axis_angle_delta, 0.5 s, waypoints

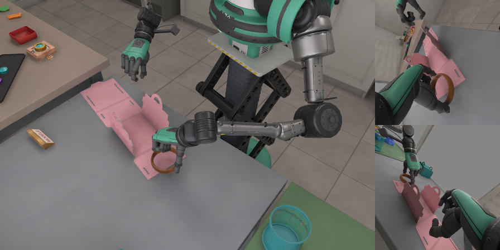R 412 -79 119, 34 27 -90, 71 56 43, 22, tips 16 21 107, 17 73 108, 6 44 75, -10 40 66, -21 39 59. L 486 189 42, 32 0 -95, -5 100 -2, 60, tips 15 4 125, 15 -96 126, 6 -45 63, -10 -43 56, -22 -42 51. Base. Camera 755 658 762, -40 -55 -73, -80 60 0

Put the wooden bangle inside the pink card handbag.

right position: 0.0 0.0 0.0; gripper: 2.2; thumb: 0.0 0.0 0.0; index: 0.0 0.0 0.0; middle: 0.0 0.0 0.0; ring: 0.0 0.0 0.0; little: 0.0 0.0 0.0
left position: -0.1 -8.5 -1.0; rotation: -0.41 -0.45 -0.80 0.3; gripper: 4.5; thumb: 0.0 -1.4 0.2; index: 0.1 1.5 0.1; middle: 0.0 0.1 0.0; ring: 0.0 0.1 0.0; little: 0.0 0.0 0.0
